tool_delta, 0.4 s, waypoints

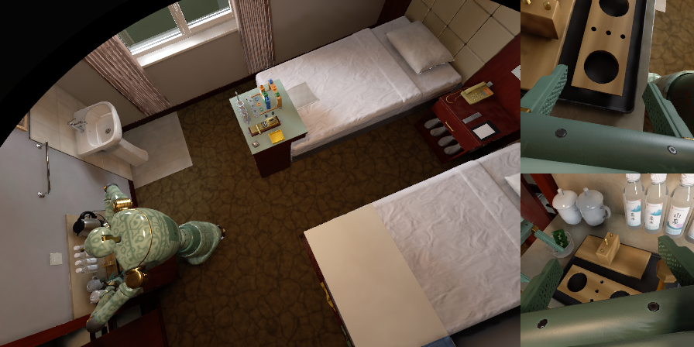R -1387 1591 -23, -51 46 -73, -82 0 57, 110. L -1312 1721 -198, -27 71 66, 93 0 38, 87. Base. Camera 1810, -11 94 31, 99 11 0

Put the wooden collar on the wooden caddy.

L495494579500500501500
